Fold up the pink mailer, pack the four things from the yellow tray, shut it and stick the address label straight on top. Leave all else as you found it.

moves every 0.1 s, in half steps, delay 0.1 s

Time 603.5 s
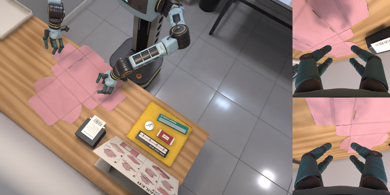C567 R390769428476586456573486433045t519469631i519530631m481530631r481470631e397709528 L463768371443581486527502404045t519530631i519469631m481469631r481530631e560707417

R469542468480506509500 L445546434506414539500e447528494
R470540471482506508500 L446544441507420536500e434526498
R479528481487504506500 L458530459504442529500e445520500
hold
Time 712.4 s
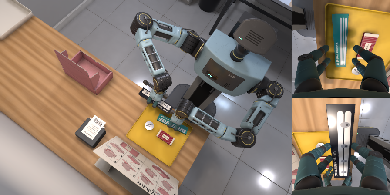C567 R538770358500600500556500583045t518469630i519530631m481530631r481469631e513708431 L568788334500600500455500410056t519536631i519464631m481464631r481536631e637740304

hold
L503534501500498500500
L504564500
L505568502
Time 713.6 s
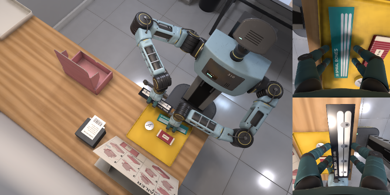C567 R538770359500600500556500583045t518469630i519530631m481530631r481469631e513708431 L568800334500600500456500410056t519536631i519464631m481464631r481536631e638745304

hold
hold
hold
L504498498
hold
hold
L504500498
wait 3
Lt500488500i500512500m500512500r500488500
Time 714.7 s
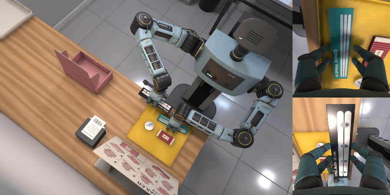C567 R538770359500600500556500583045t518469630i519530631m481530631r481469631e513708431 L568800334500600500456500410056t519536631i519464631m481464631r481536631e638745304

hold
Lt500488500i500512500m500512500r500488500
Lt500500499i500502499m500502499r500498499
Lt500496498i500508498m500507498r500493498
Lt500492497i500515496m500514496r500487496
Lt500490498i500516496m500515496r500485496
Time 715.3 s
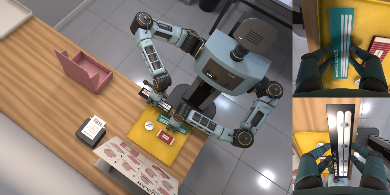C567 R538770359500600500556500583045t518469630i519530631m481530631r481469631e513708431 L568800334500600500456500410041t519529631i519471631m481471631r481529631e638745304

Lt500491498
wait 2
L503490501
L503478501
L503460501
L503442501
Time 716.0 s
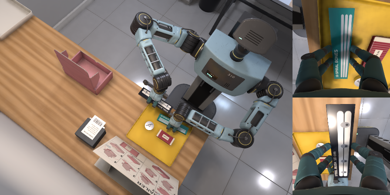C567 R538770359500600500556500583045t518469630i519530631m481530631r481469631e513708431 L568799334500600500456500410040t519528630i519472631m481472631r481528631e638745304

L503428501
L502420499
L521428489
L557442466500504500500
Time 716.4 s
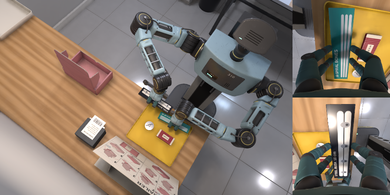C567 R538770359500600500556500583045t518469630i519530631m481530631r481469631e513708431 L568789334500600500456500410040t519528630i519472631m481472631r481528631e638740303

L594458444500506500500
L616468430500508500500
L623470427500508500500
L623472427501508497500
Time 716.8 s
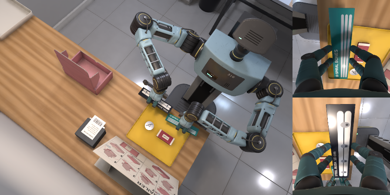C567 R538770359500600500556500583045t518469630i519530631m481530631r481469631e513708431 L579781327499600500454499411040t519528630i519472631m481472631r481528631e649738297

L621472428501508497500
L623472427500508496500
L623472427499508498500
L623472427499508498500
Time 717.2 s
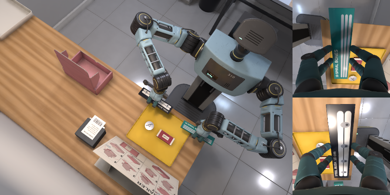C567 R538770359500600500556500583045t518469630i519530631m481530631r481469631e513708431 L599776315499600500450499413040t519528630i519472631m481472631r481528631e671736291

L623472427501508497500
L623472427501508497500
L603476440501508497500
L565484463
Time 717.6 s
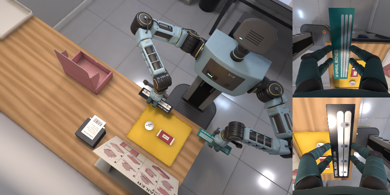C567 R538770359500600500556500583045t518469630i519530631m481530631r481469631e513708431 L619771303499600500446499416040t519528630i519472631m481472631r481528631e693734293

L530492485
hold
hold
L501500502499500498500
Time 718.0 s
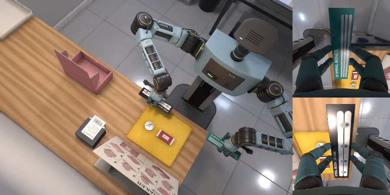C567 R538770359500600500556500583045t518469630i519530631m481530631r481469631e513708431 L627770298499600500444500417040t519528630i519472631m481472631r481528631e701732296

hold
hold
hold
B500497500
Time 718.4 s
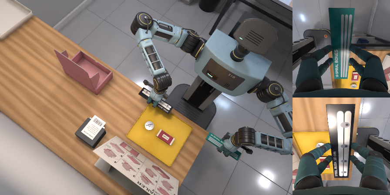C567 R538770359500600500556500583045t518469630i519530631m481530631r481469631e513708431 L627770298500600500444500417040t519528630i519472631m481472631r481528631e701732296

B500491500
B499483500
B499475500
B499468500
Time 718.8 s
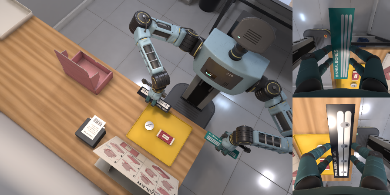C567 R535770361500600500556500583045t518469630i519530631m481530631r481469631e510708433 L624770301500600500444500417040t519528630i519472631m481472631r481528631e698732298

B499462501
B498456501
B498450501
B498445500
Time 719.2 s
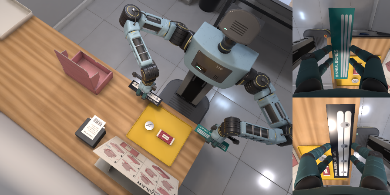C567 R521770371500600500556500583045t518469630i519530631m481530631r481469631e498708442 L611770311500600500444500417040t519528630i519472631m481472631r481528631e686732307

B498440500
L499498503 B497436500
B497432501
B498429501
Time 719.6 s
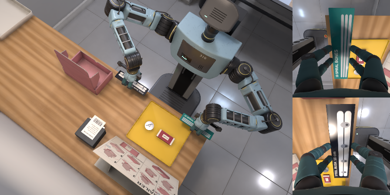C567 R501770386500600500556500583045t518469630i519530631m481530631r481469631e479708456 L591770326500600500444500417040t519528630i519472631m481472631r481528631e667732321

B498427501
B497425501
B497424501
B497423501
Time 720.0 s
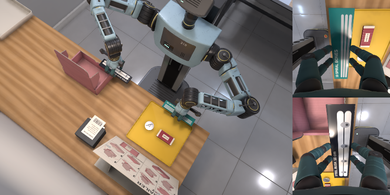C567 R477770403500600500555500583045t518469630i519530631m481530631r481469631e455708473 L567770344500600500445500417040t519528630i519472631m481472631r481528631e644732339

B497424501
B497425501
B498427500
B498429500
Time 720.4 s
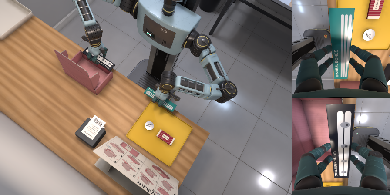C567 R452770422500600500555500583045t518469630i519530631m481530631r481469631e430708492 L542770362500600500445500417040t519528630i519472631m481472631r481528631e619732358

B497432501
B497436501
B498441501
B498446500
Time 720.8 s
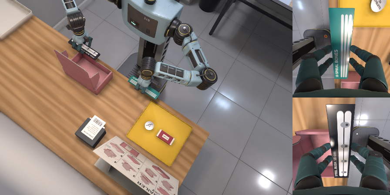C567 R430770438500600500555500584045t518469630i519530631m481530631r481469631e407708508 L520770379500600500445500417040t519528630i519472631m481472631r481528631e596732375

B498451500
B498457500
B499464501
B499470501
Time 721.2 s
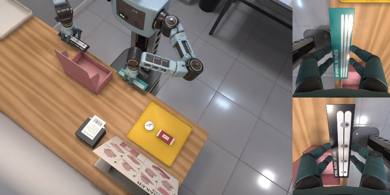C567 R414770450500600500555500584045t518469630i519530631m481530631r481469631e390708520 L504770390501600500445500416040t519528630i519472631m481472631r481528631e580732387

B499477500
B499484500
B500491500
hold
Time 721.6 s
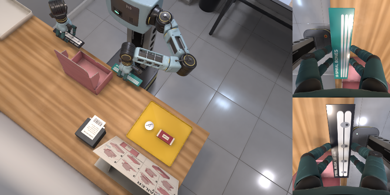C567 R407770455500600500555500584045t518469630i519530631m481530631r481469631e382708526 L497770395501600500445500416040t519528630i519472631m481472631r481528631e572732393

hold
hold
hold
hold
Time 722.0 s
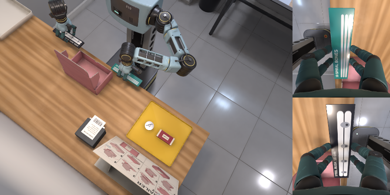C567 R407770454500600500555500584045t518469630i519530631m481530631r481469631e381708526 L497770395500600500445500416040t519528630i519472631m481472631r481528631e571732394

R536504478
R571508452
R601514430
R610514422500502500500
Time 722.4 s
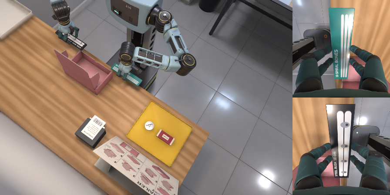C567 R413771450500600500555500584045t518469630i519530631m481530631r481469631e382706521 L497770395500600500445500416040t519528630i519472631m481472631r481528631e571732393

R613514423e539472374
R613514423e550478374
R606516417e557486380
R595520411e562500382
